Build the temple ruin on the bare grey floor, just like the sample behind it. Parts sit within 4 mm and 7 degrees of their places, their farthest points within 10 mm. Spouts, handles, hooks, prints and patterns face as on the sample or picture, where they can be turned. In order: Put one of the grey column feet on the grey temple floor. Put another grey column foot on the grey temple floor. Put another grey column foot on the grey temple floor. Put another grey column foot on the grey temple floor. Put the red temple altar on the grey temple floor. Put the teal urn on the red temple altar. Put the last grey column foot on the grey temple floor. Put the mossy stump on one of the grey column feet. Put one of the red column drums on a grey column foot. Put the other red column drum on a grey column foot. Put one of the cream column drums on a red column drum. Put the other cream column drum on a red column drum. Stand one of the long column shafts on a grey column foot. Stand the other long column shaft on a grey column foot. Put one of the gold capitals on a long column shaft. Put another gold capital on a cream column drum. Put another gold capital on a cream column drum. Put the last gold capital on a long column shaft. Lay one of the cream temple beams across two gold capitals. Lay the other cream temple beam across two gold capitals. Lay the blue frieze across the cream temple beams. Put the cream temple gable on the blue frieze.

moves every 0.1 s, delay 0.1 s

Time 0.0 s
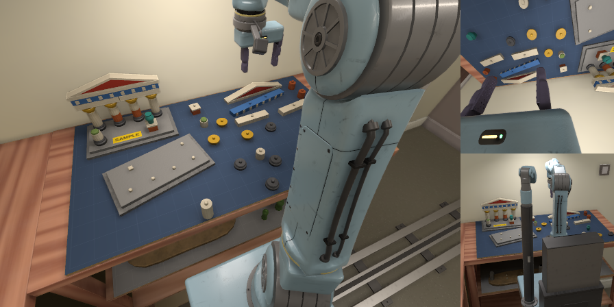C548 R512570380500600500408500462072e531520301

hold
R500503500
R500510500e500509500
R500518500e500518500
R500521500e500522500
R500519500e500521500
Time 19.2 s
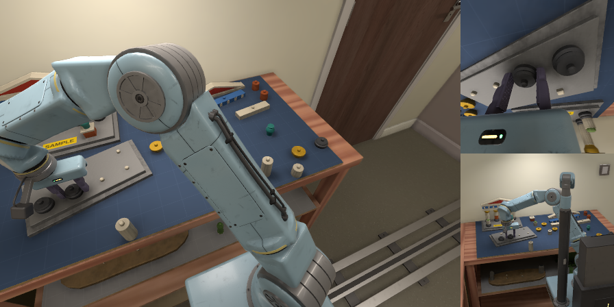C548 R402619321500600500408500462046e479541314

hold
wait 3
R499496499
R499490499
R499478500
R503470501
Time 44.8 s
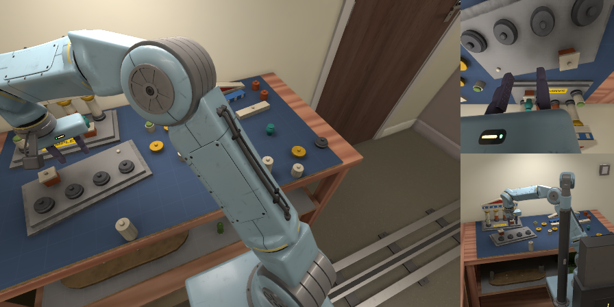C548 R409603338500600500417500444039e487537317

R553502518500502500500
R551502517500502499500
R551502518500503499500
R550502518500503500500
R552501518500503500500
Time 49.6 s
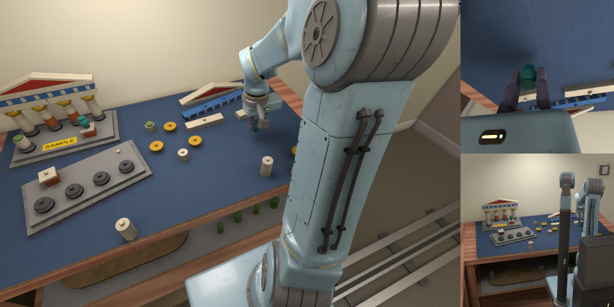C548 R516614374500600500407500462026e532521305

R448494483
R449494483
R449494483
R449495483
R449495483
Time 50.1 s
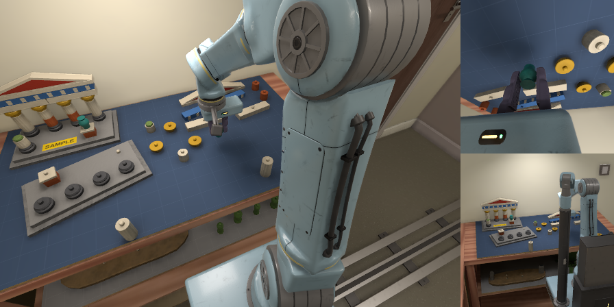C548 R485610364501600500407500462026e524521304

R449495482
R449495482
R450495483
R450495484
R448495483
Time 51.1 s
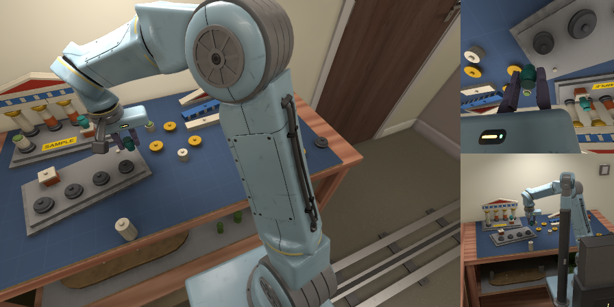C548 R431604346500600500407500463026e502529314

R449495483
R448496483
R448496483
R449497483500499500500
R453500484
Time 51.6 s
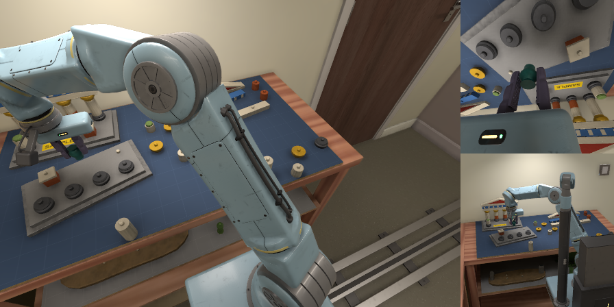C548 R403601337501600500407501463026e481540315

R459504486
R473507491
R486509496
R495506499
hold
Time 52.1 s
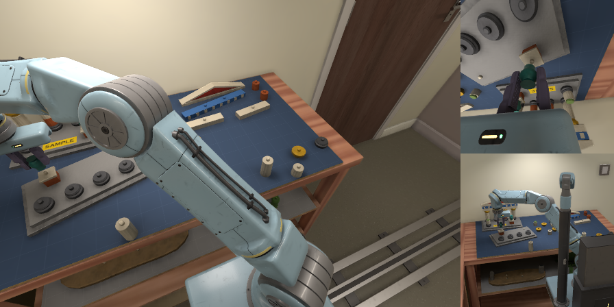C548 R385604331501600500407501462026e465552313

hold
hold
R501504500
R501507500
R500508501
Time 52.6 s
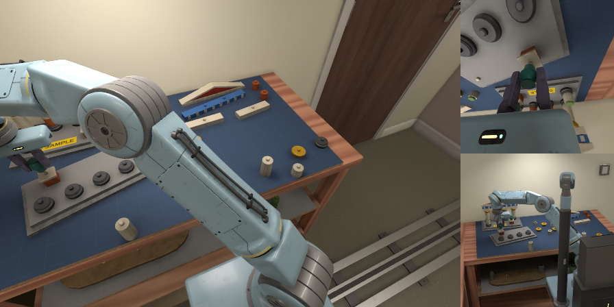C548 R385606331500600500407500462026e465552313

R500507501
R500507500
R500507500
R500507500
R500508501
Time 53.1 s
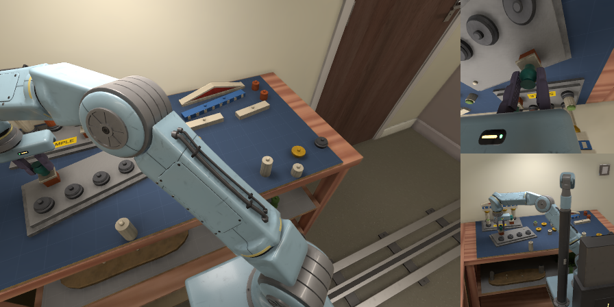C548 R385609331500600500408500462026e465552314

R500503501
R500499500
hold
R500498500
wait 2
R500499500500500500510
R499499500500500500508
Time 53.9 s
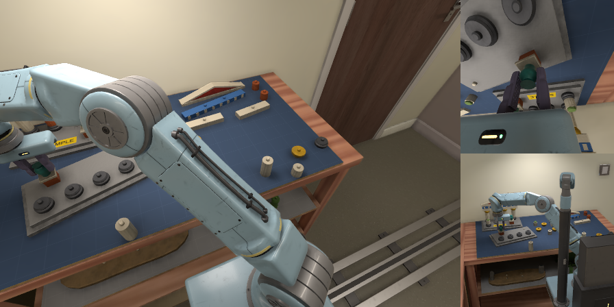C548 R385609331501600500408500462026e465552314

hold
R500501500
hold
hold
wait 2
R499496500
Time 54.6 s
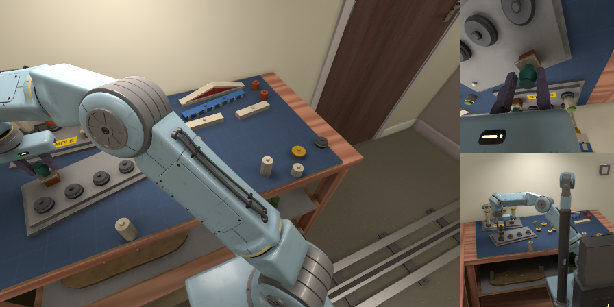C548 R385609331501600500407500462034e465553314

R498490500
R499479499
R501468500
R509460501
R519460504e517483499
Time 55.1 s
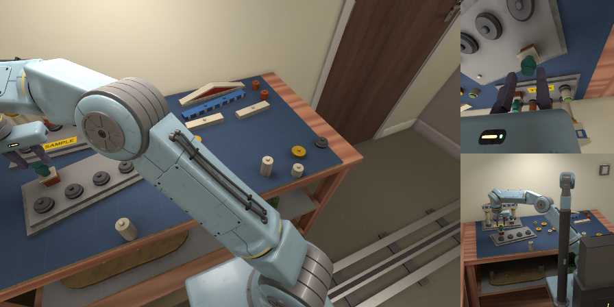C548 R385600331500600500408500462034e464552312

R534469507e533472503
R545485510e545466503
R551496510e550466501
R550503509500500500516
R551507510
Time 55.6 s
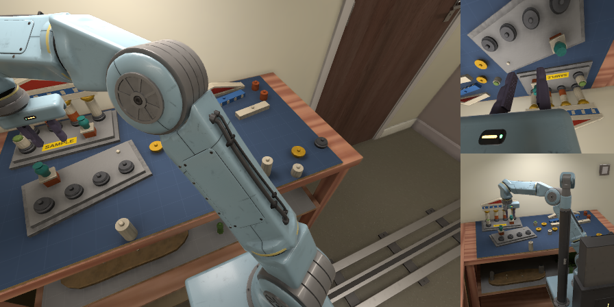C548 R403588334500600500407500462034e482538312

R551507510
R551507510
R551507510
R551507510
R552507511
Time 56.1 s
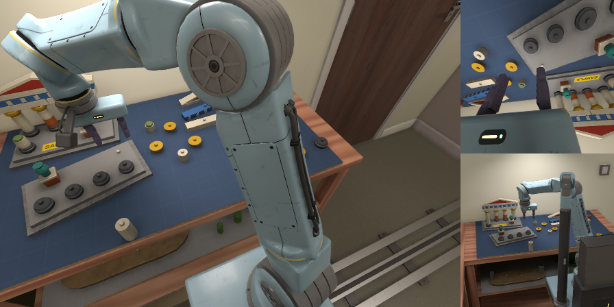C548 R431592340500600500408500462050e505525306

R551507511
R550507510
R550506510
R550506510
R551507510
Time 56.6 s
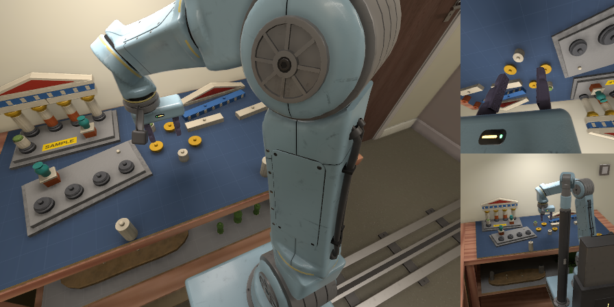C548 R462596346500600500408500462050e522519293

R550507510
R550507510
R551507511
R550507510
R551507510
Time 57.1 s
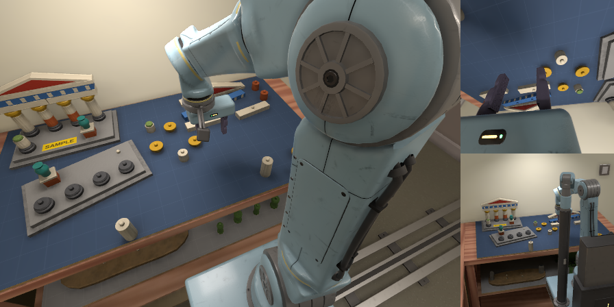C548 R487599351500600500408500462050e527518286

R551507510
R551507511
R551507511
R550507510
R551508510
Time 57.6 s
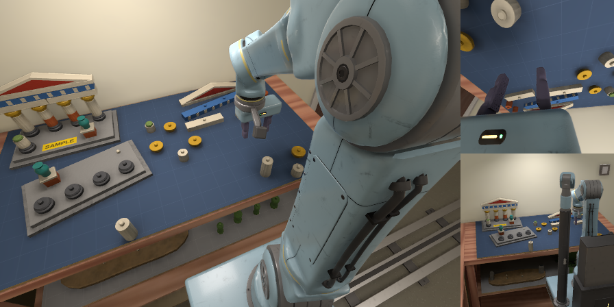C548 R515603356500600500408500462050e530517284

R551507511
R550507511
R550507510
R551509510
R549510510
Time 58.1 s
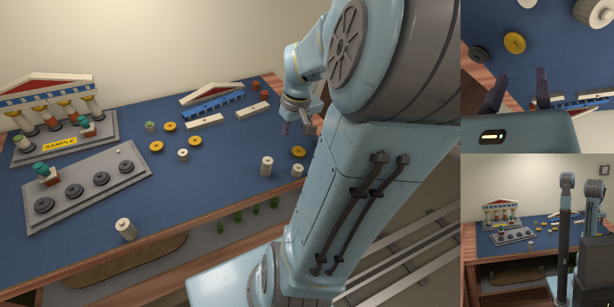C548 R546608362500600499408500462050e535518292

R544511509
R538512508
R526513506
R512512503
R504506501
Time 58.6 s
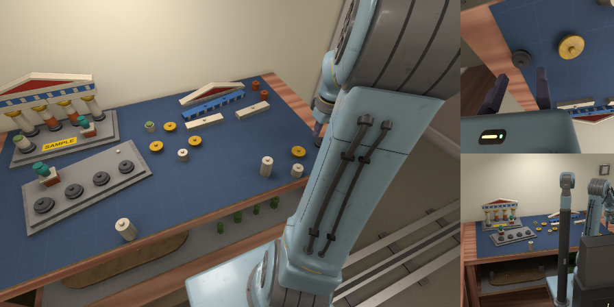C548 R565614366500600499408500462050e539520301

R501502500
hold
hold
hold
R500508500
R501516500
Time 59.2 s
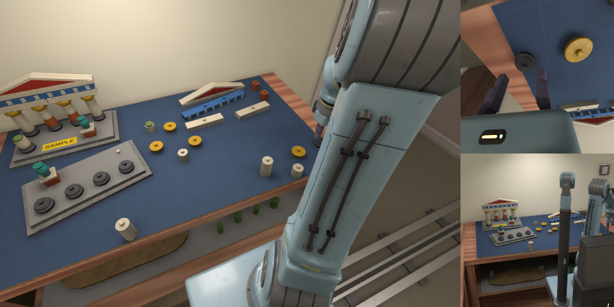C548 R566615366500600499408500462050e540521302

R501519500500501500500
R500517500e506503508
R500512500
R501505500500500500475
R501501501
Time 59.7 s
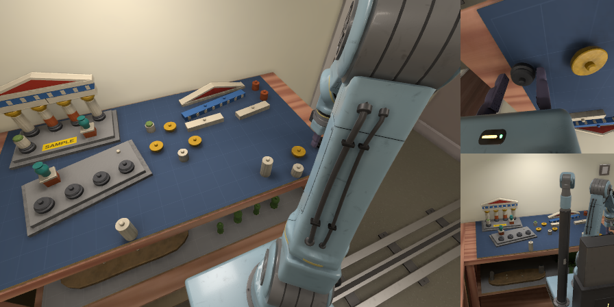C548 R566624366500600499407500462050e542522306

R502500501
hold
hold
hold
hold
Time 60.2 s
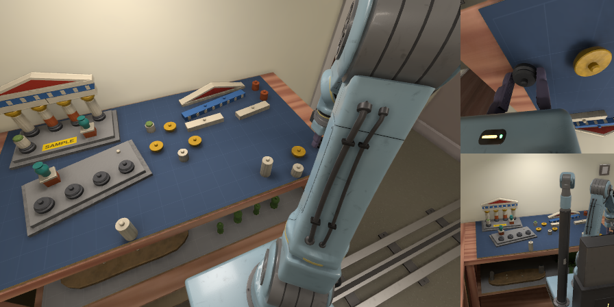C548 R567624367500600499407500462038e542522307

hold
R499492500
R495484500
R481478498
R466477497
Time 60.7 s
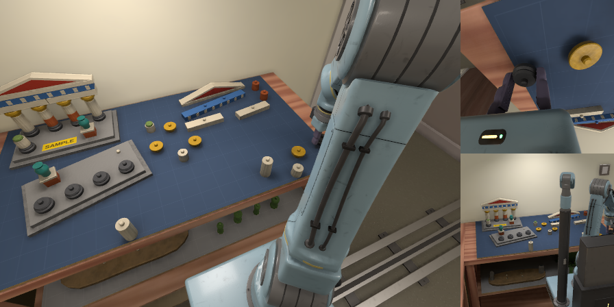C548 R565619367500600500407500462037e541522305

R454481496
R449488495
R447494495
R446497495
R447499496
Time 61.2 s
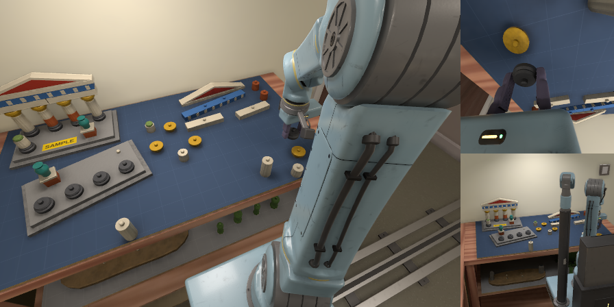C548 R539612364501600500407501462037e534519295

R447499496
R447498496
R447498495
R447499495
R447499496
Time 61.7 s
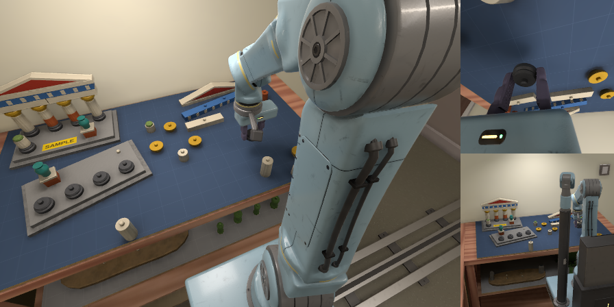C548 R510611362501600500407501462037e529519294

R446499496
R447499495
R446498495
R445498496
R447499496
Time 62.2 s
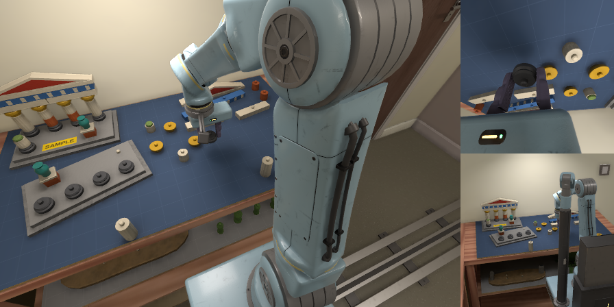C548 R480610360501600500407501462037e522520300

R448499496
R448499495
R447499495
R446499496
R445499496
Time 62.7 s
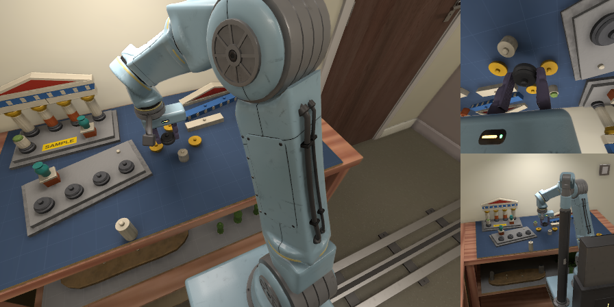C548 R451610357501600500407501462037e510525309

R447500496
R447501495
R452504496
R460506497
R472509498
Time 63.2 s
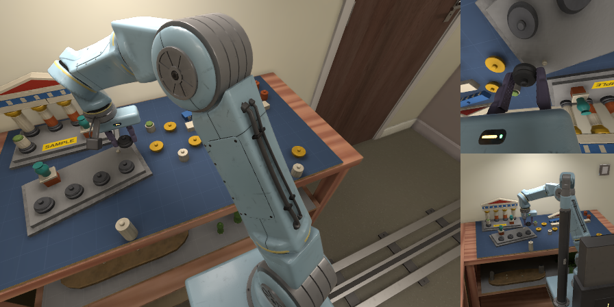C548 R423611355501600500407501462037e493534317

R486510499
R495506500
hold
hold
hold
R501504500
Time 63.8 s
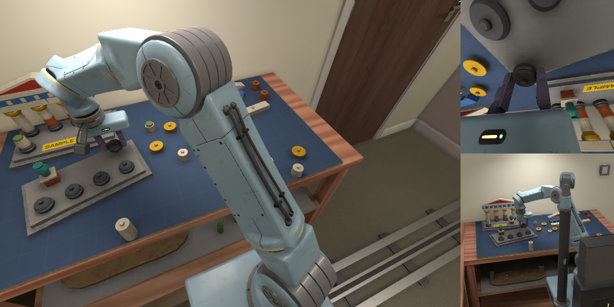C548 R417614355500600500407500462037e487538319

R501507500
R501508500
R500507500
R500507500
R500507500
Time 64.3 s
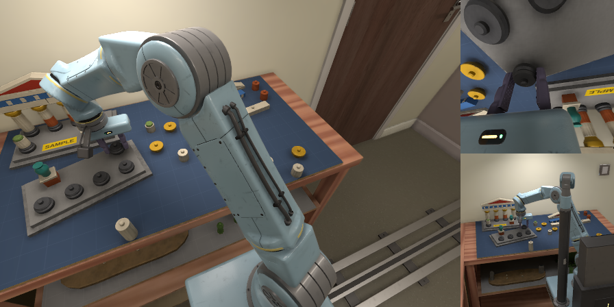C548 R418617355500600500407500462037e486539319

R500508500
R500509500
R500504500
R501499500
hold
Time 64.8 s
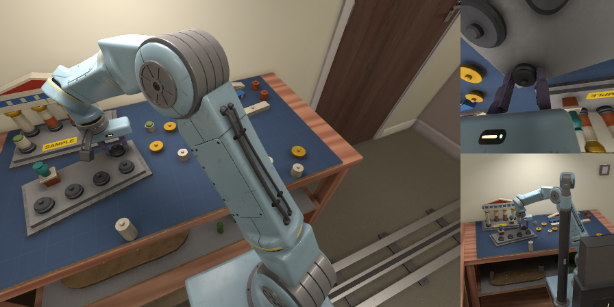C548 R417619355501600500407501462037e486539320

hold
R500499500500500500510
R499499500500500500508
hold
hold
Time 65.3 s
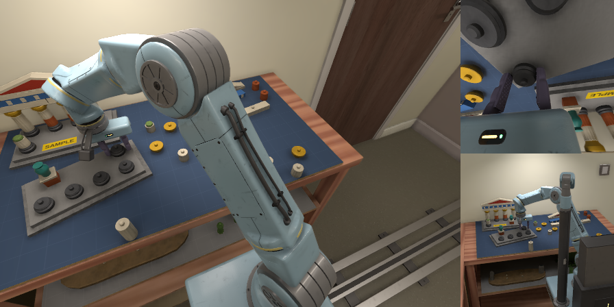C548 R417618355500600500407500462046e486539320

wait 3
R500497499
R499491499
R499481500
R501473503e507496499
R507471513
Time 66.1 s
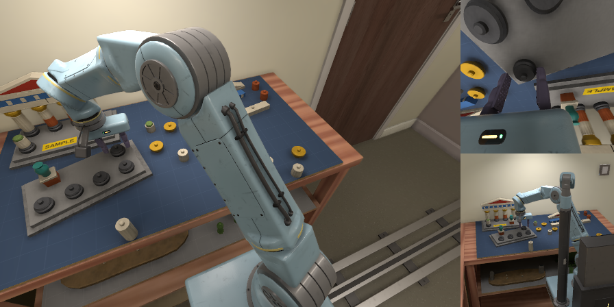C548 R417614354500600500407500462046e486538319

R514476525
R519489534
R521501538
R521509540
R521512538500500500494
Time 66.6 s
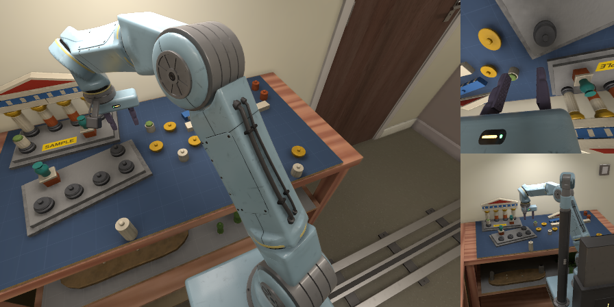C548 R425605368500600500407500462046e491538323

R517514532
R513515524
R508513514
R504511506
hold
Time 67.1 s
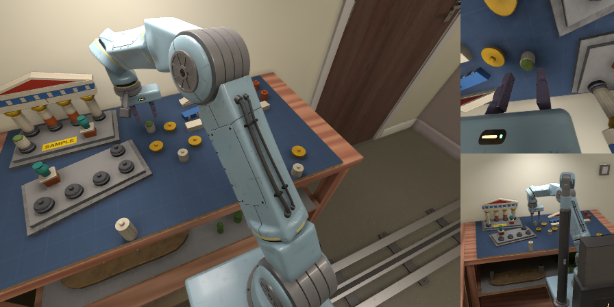C548 R433613383500600500407500462040e493543331

R500502500
hold
hold
R500508500
R500516500
R499520500
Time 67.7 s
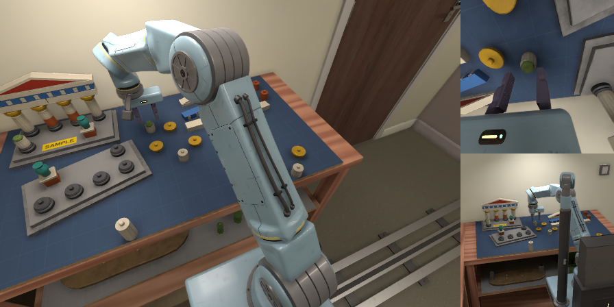C548 R433615384500600500407500462040e493543332

R500520500
R500514500
R501506501500500500475
hold
R502500501
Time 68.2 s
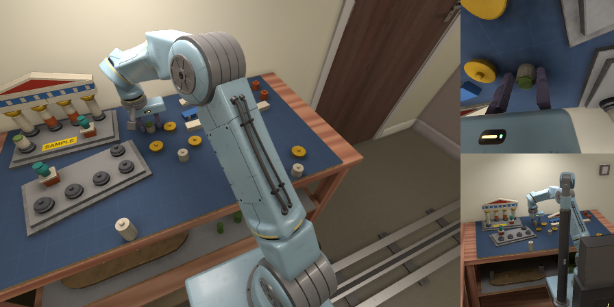C548 R433623384500600500407500462039e492545334

hold
hold
hold
hold
hold
R500494499
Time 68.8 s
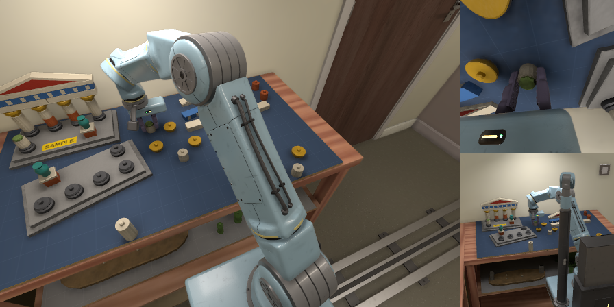C548 R434623384500600500407500462028e492545334

R499488497
R494480489
R489476480
R484476470
R482479465
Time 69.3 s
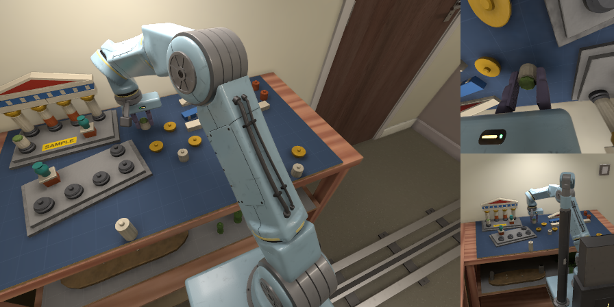C548 R431615379500600500407500462028e492542330

R480482462
R480485462
R483492467
R486497472
R491503483
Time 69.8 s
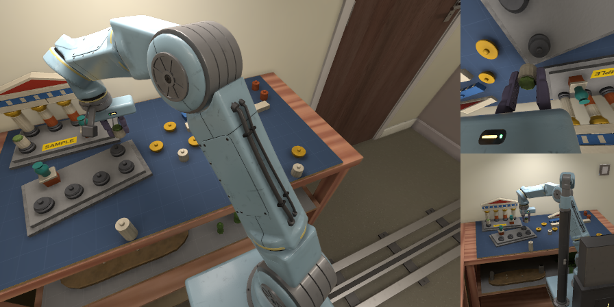C548 R421607360500600500407501462028e490537319

R495507492
hold
R500502500
hold
hold
